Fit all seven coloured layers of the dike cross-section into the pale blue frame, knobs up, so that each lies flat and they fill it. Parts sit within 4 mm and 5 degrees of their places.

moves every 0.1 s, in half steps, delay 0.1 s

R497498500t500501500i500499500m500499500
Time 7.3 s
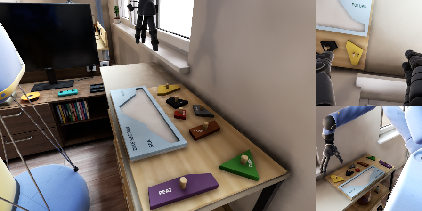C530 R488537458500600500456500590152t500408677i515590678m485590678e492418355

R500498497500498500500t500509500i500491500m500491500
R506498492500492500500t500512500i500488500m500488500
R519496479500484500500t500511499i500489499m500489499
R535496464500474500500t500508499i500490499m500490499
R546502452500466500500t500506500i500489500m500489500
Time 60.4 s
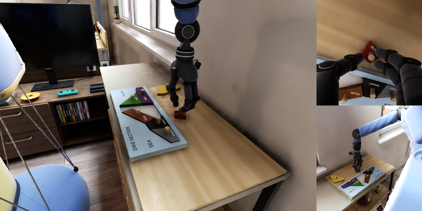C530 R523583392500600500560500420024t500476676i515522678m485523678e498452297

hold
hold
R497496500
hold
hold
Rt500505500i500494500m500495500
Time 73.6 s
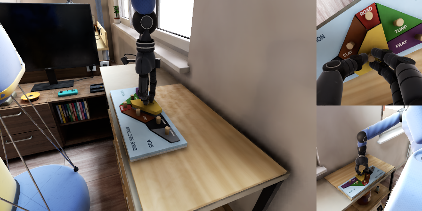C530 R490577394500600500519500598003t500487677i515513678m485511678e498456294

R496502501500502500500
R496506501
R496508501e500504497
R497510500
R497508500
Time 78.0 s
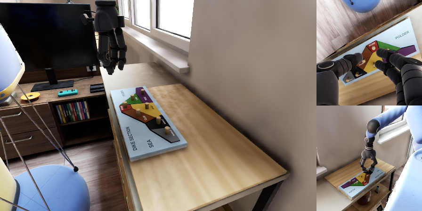C530 R463545393500600500520500598028t500474677i515525678m485524678e490432293

done
